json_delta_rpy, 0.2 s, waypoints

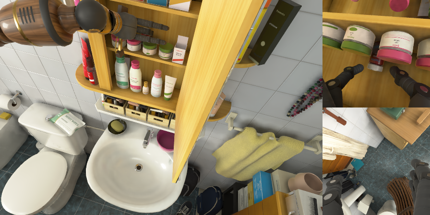R 419 -368 497, 41 -3 -91, -68 -67 -29, 126, tips 0 -75 145, 23 74 147, 0 74 147, -23 74 147. L 471 890 671, 28 82 -49, -96 23 -17, 50, tips 0 36 145, 23 -103 129, 0 -32 146, -23 -103 129. Camera 679 291 999, -10 64 -76, 96 26 9

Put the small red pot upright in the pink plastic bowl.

{"right": {"position": {"x": -0.1, "y": -0.8, "z": 0.2}}, "left": {"position": {"x": 7.1, "y": 15.1, "z": -4.9}, "rotation": {"roll": 0.2, "pitch": -0.2, "yaw": -0.3}, "grip": 0.25, "thumb": {"thumb_x": 0.0, "thumb_y": -11.0, "thumb_z": 0.0}, "index": {"index_x": 0.0, "index_y": 0.3, "index_z": 0.7}, "middle": {"middle_x": 0.0, "middle_y": 10.6, "middle_z": 0.1}, "ring": {"ring_x": 0.0, "ring_y": 0.3, "ring_z": 0.7}}}
